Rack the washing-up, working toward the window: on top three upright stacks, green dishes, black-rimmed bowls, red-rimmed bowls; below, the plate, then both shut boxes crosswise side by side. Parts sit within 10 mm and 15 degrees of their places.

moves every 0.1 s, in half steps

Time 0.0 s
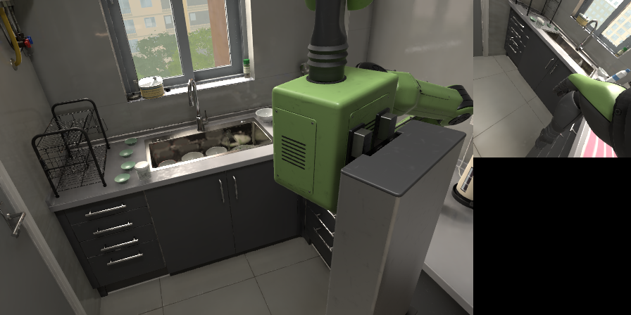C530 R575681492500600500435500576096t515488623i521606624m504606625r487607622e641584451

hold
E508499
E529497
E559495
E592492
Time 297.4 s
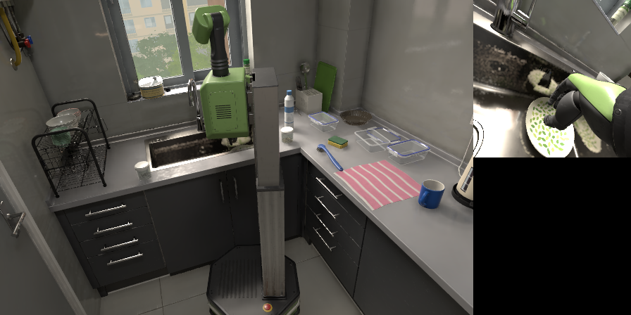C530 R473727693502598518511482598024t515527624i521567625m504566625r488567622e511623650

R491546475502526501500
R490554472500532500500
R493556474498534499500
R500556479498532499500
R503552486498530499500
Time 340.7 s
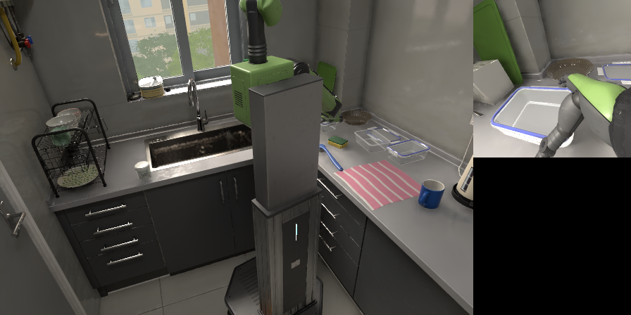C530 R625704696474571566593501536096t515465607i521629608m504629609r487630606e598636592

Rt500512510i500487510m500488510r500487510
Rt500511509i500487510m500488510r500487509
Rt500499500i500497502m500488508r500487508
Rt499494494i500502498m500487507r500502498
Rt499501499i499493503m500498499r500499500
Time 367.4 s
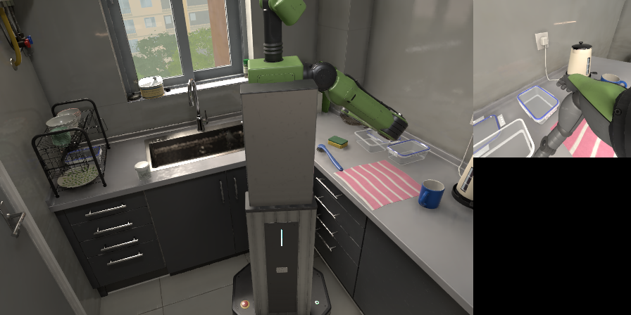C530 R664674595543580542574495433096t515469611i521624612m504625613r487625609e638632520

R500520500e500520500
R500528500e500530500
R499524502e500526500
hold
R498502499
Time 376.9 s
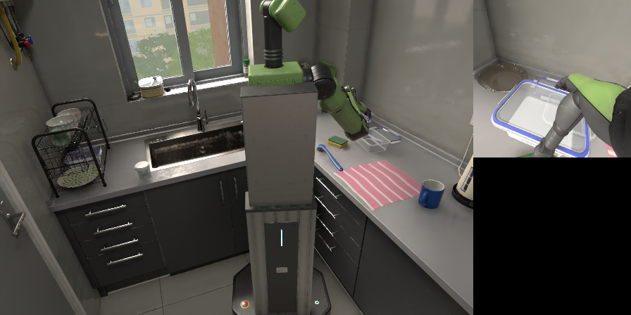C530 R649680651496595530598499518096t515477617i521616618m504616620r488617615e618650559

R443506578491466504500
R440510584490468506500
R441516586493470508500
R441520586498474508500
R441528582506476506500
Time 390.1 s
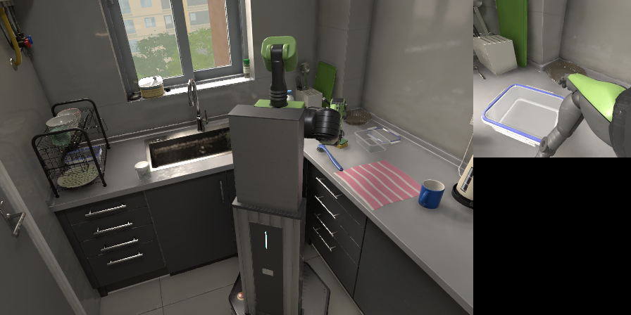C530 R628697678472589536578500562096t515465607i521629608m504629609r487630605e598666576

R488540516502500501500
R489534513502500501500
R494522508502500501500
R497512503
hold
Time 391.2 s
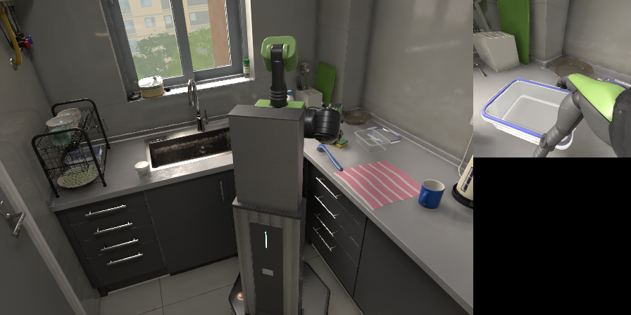C530 R626703681471588537578500562096t515473614i521620616m504617619r487618615e597666577

R500502500t500503503i500502499r500487507
Rt500507504i499493503m500498499r500499501
Rt500520508i499485505m500496498r500499500
Rt501534510i499478507m500493499r500501499
Rm500492501r500494502
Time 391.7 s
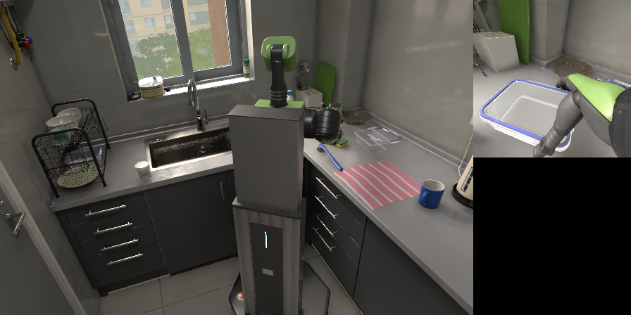C530 R626703681471588537578499562096t516478618i521617617m504613620r487615617e597666577

Rt501536508i499474508m500486504
Rt500537507i499473508
hold
Ri500472508m501487503
hold
Rt498536507
hold
R498498501
R499490502
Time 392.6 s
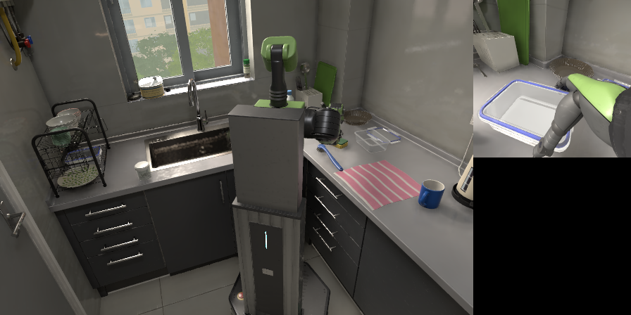C530 R626703681471588538578499562096t516477618i522616618m504611622r488612618e597666577

R499480502498500501500
R499472502498500501500
R500466500
R500458500t498538508m501489502r500497501
R500458500
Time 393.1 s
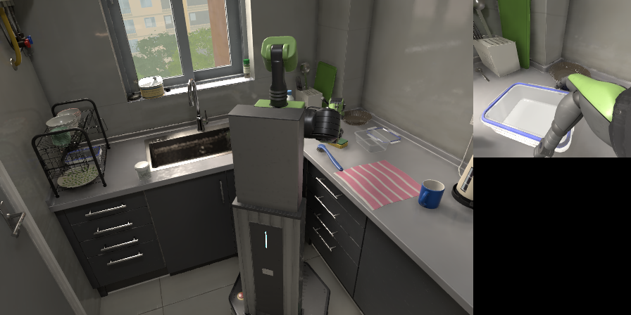C530 R626695681471588537578500562096t514477617i522615619m504611622r488612618e597664578

R500464500
R498478501
R498490501
Rt501538508i498474507
hold
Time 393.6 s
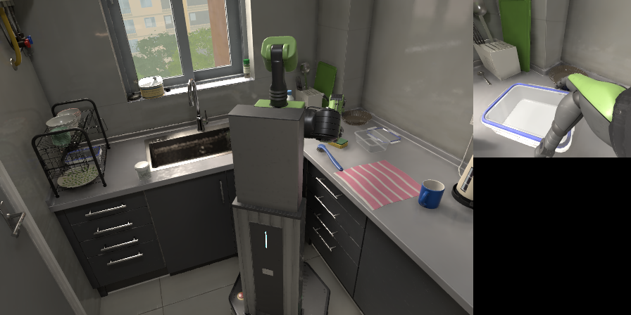C530 R626691681471588537578500562096t514477617i521615619m504611622r488612618e598663579

hold
R503496489500502500500
R509490474500504500500t502538508i499473507
R517484451500506500500
R524476433500510500500
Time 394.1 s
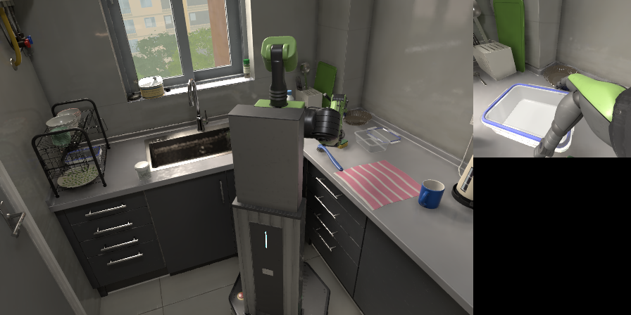C530 R629689674472588538581500559096t514477617i521615619m504611622r488612618e598668575

R528474417499512498500t502538508m502490501r499498501
R530472408499514498500
R527472405499516498500
R526472403501516498500
R528472402501518496500
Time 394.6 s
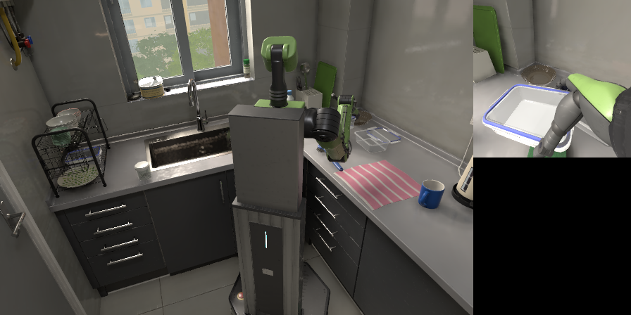C530 R637681649481589542588497547096t515477617i522615619m504611622r487612618e603681561

R527472405501518496500
R524472410501518496500
R520476417499518496500
R515482437499514498500
R511488457499510498500
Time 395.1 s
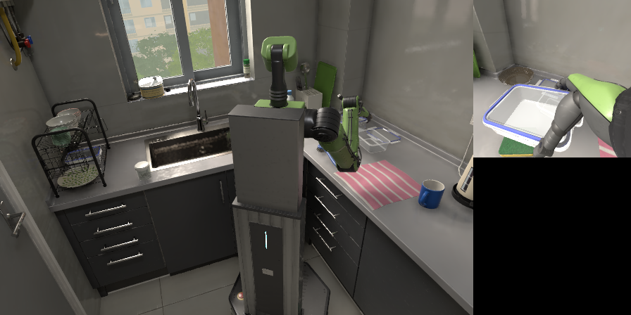C530 R643675628490589545594494533096t515477618i522615619m504611622r487612618e611686547

R505494480t501538508i497472507
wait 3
R500498500
hold
R500498500
hold
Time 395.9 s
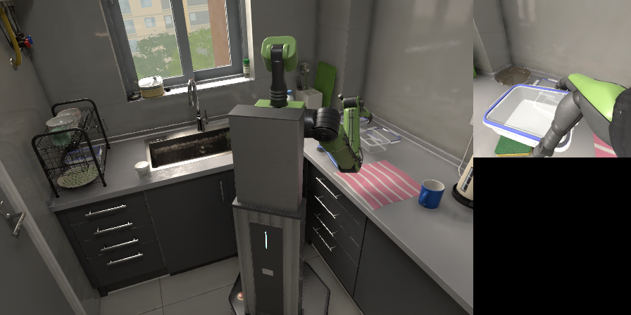C530 R644675627491589544595494532096t515477617i521615619m504611622r487612618e612686546

hold
B498500503
B491500511
Ri498471507r502498501 B481500523
B471499536
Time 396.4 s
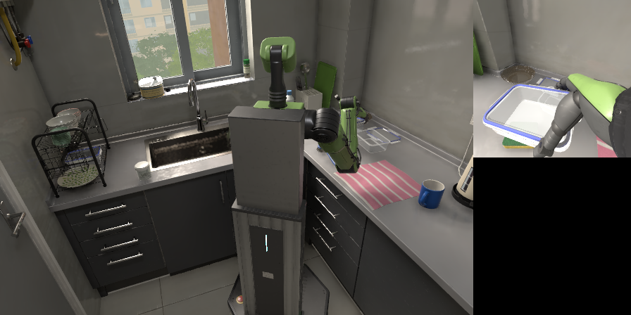C530 R637675627489589544593494536096t515477617i522615619m504611622r487612618e610686545

R495494497 B462498547
B454498556
B448497563
R498498498 B442496571
B438496575
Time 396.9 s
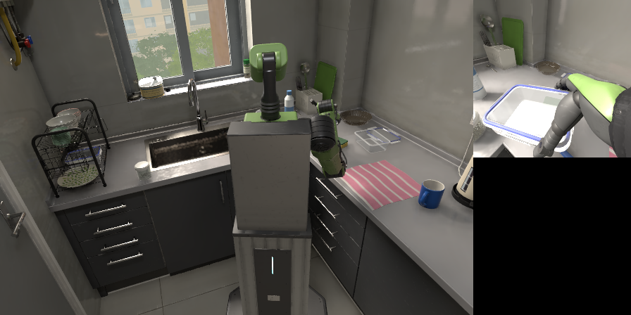C530 R599675623479589540582494557096t515477617i522615619m504611622r488612618e593686538

B436496576
B436495578
B437495578
B440496573
B444496567
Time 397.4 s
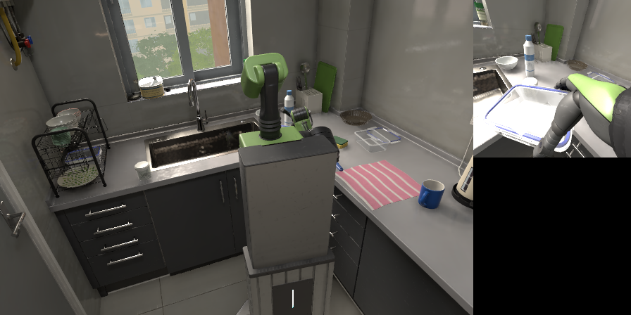C530 R556675606469589533563494578096t515477617i522615619m504611622r488612619e574686523

B449497561
R500500500 B456497552
B465498542
B474498531
R500502504 B483499518
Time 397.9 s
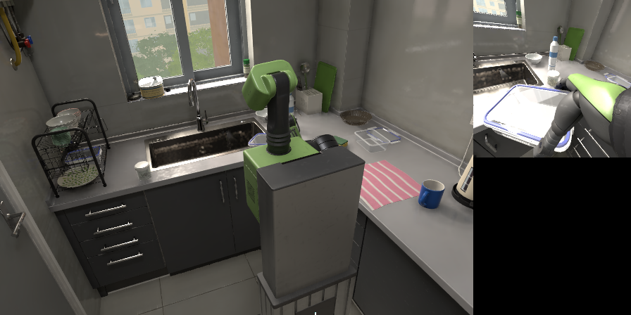C530 R534675590464589527549493587096t515477617i522615619m504611622r488612619e565686510

B494499507
R502500501 B504499504
B512499510
B520500520
R495502502i497470507r500498501 B528500528
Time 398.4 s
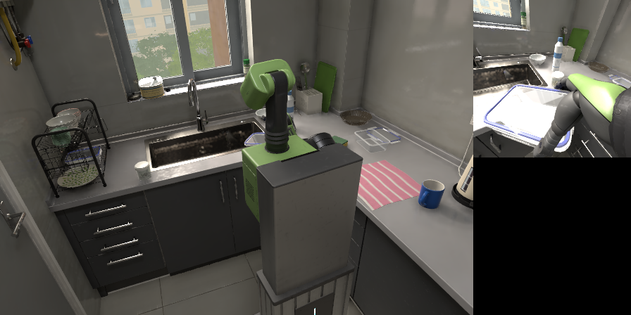C530 R528674595463589526546493588096t515477617i522615619m504611622r488612619e562686513

B536501534
B543501538
R498500503 B549502543
B555502547
B560503551
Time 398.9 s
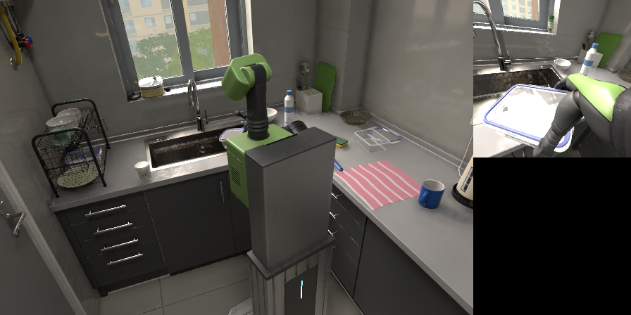C530 R493675617460589520533494594096t515477617i521615619m504611622r487612619e540686539

R496500499 B565503554
B568504557
B571504558
B572505558
R499498499 B572505558
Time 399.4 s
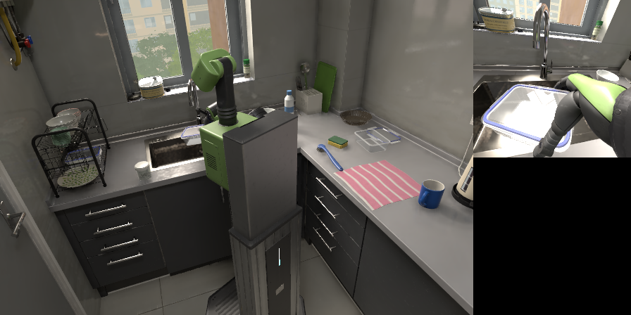C530 R436675639456589511513494599096t515477617i521615619m504611622r487612619e499686572

B571505556
B570504553
B568504550
Rt500539508m503491502 B564504549
B559504545
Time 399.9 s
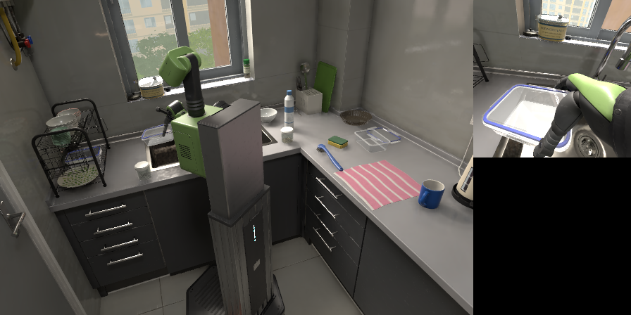C530 R378675649455589502493494600096t515477617i521615619m505611622r487612619e453686596

B554503540
B548503534
B541502530
B534502524
R504496498 B527502519
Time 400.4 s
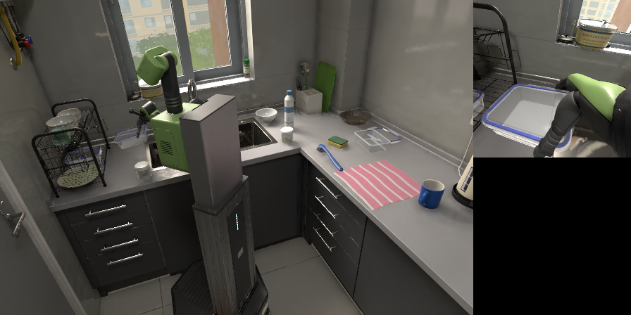C530 R342675650455589497480494598096t515477617i521615619m505611622r487612619e420686607

B519501513
R504498498 B510501506
hold
R506496498t501539508i497469507m502491501r501498500
hold
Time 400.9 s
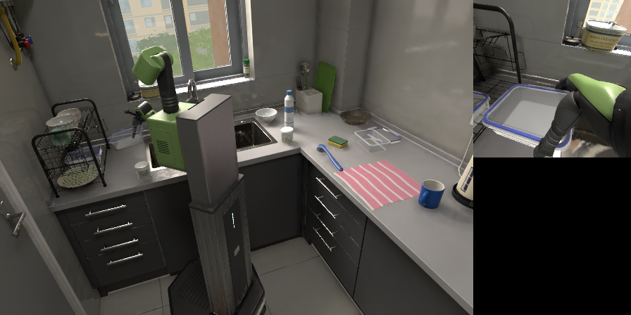C530 R338675650455589497479493598096t515477617i521615619m505611622r487612618e414686609

hold
Rr501500500
hold
hold
hold
hold
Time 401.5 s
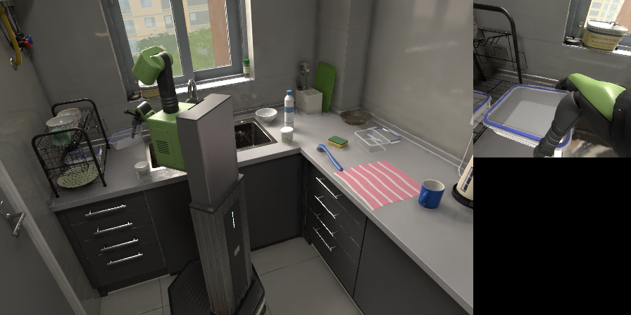C530 R337675650455589496479493598096t515477617i521615619m505611622r488613618e414686609

R491500510500500500500
R481502523
R467504540503500501500
R456508555504498500500t502539508i497468507r499499500
R444512564
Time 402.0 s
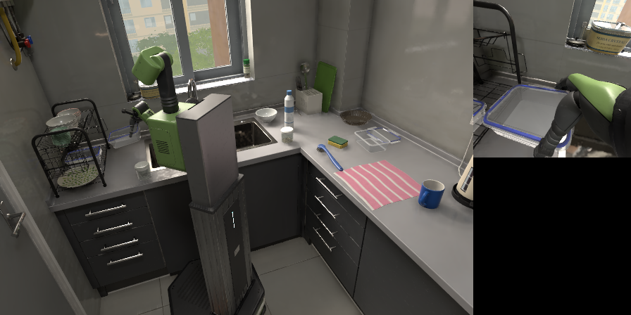C530 R330676658455590497478492597096t515477617i521615619m505611622r488613618e410683611

R437514567503498501500
R436516559502496504500t503539508r500501500
R439518547502496506500
R451516529
R468512516500498504500t501539508r501495502
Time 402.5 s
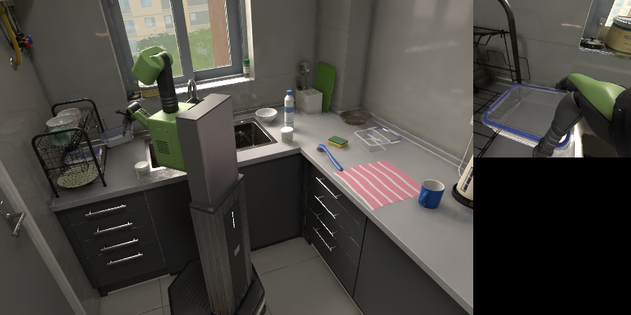C530 R314681671454589497476491597096t516477617i521615619m505611622r487613618e400674614

R484506504
hold
hold
hold
R488506498499500503500r500496501
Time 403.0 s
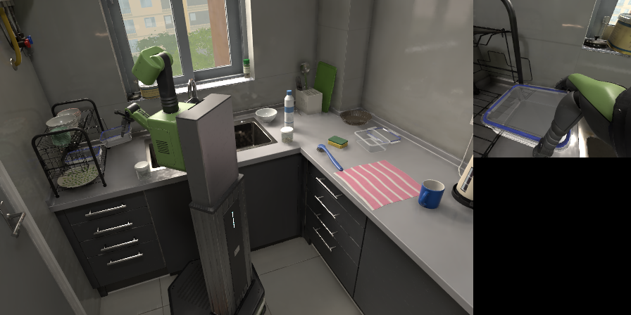C530 R312682672453588497476491596096t516477617i521614619m505611622r488611619e399673614

R474514496497498503500
R459522491496496506500
R450524490496496506500
R446522490494496507500
R445518488494496507500
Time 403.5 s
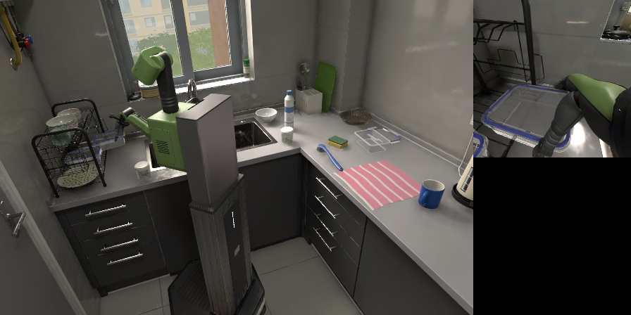C530 R300688670449586491473494596096t516477617i521614619m505611622r487610619e393669612

R447514487494496507500t499539508
R449512487494498507500
R459512489496498506500
R470512491497498503500
R483514496
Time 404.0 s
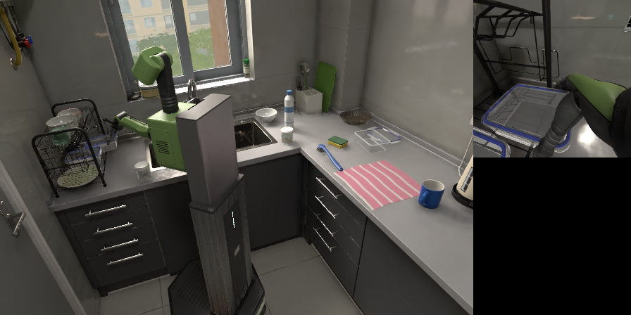C530 R289692667446583486471496596096t515477617i521614619m505611622r487610619e385661610

R490512498499500503500i498469506m502492501r501496502
R497510497
hold
Rt500538508r501494502
hold
Rt503532509i498478506m501494501r501495502
Rt499509504i499493503m500498501r500499501
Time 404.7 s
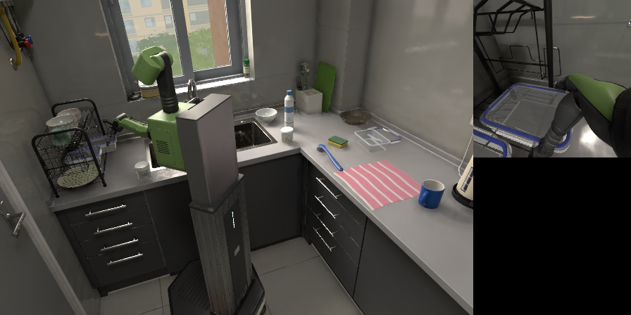C530 R288693666445582486471496596096t516476617i522614619m505611622r487610619e385660610

Rt499500499i500501499m500501499r500501499
Rt497499498i500502498m500503498r500503498
Rt500498498i500503498m500503498r500504497
Rt499496497i500503497m500504497r500504497
Rt500492494i500509493m500511493r500511492
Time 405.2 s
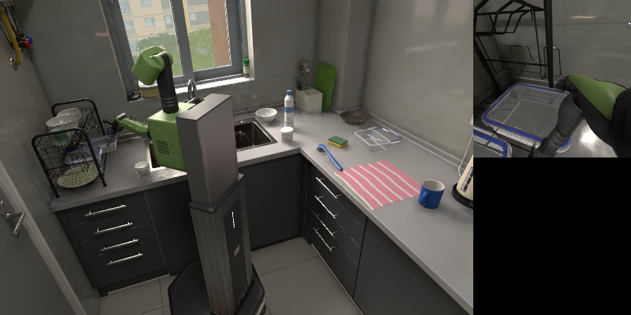C530 R288693666445582486471496596096t515472614i522618617m504615619r487615616e385660610

Rt500495496i499507495m500510493
Rt501499498i499504497m500507496r501507495
Rt501501501m500502499
Rt500501501
Rt500501501
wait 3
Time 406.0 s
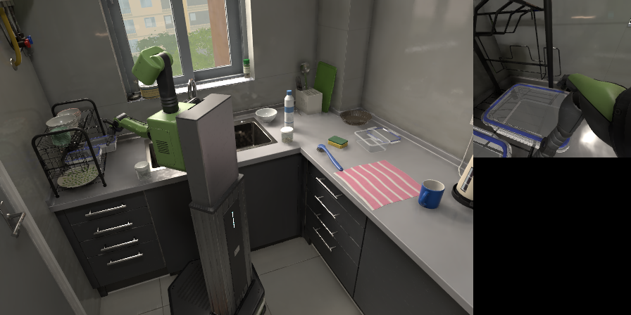C530 R288693666445582486471496596096t515469612i521625611m504625613r488625609e385661610

R504496498501500497500
R508490499
R513480501501500497500
R516474502503500497500
R514472503
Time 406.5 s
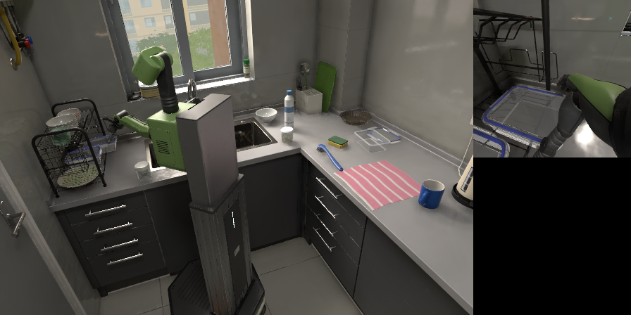C530 R291689667447584487470496595096t515469612i521625611m504625613r488625609e386662610

R510480504501500497500
R505490502
hold
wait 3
R505498502499500498500t500508505i500492506m500492506r500493506
R512498504498502496500t500512508i500488509m500488509r500489508
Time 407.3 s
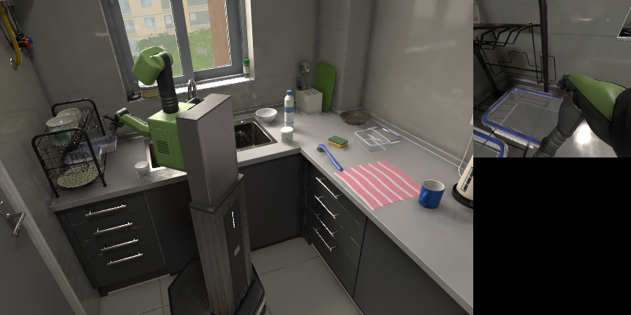C530 R292687667448585487470496595096t515470613i521623613m504623615r488623611e387662611

R517498504500502496500i500488508m500488508r500488508
R517500504500502496500i500487508m500487507r500488507
R515500505500502496500t500503501i500488506m500487504r500489505
R515500505500502496500t500503501i500488504m500488502r500489503
R515500505500502496500t500507504i500489502m500489501r500489501
